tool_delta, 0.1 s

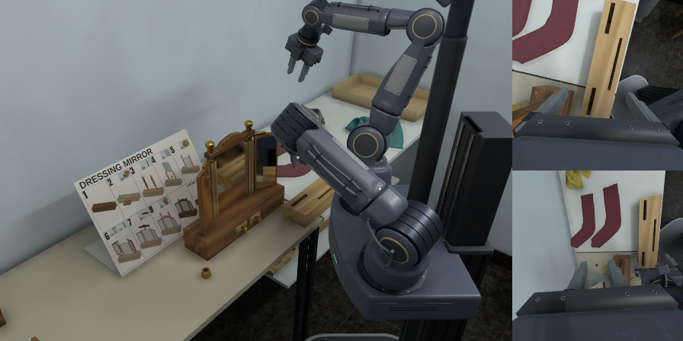R 131 551 1452, -20 94 28, 71 33 -62, 38. L 183 822 1301, 13 95 29, 85 4 -52, 110. Base. Camera 983, 0 54 84, 100 0 0

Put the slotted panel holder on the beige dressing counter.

R500500500 L530511547494501509500
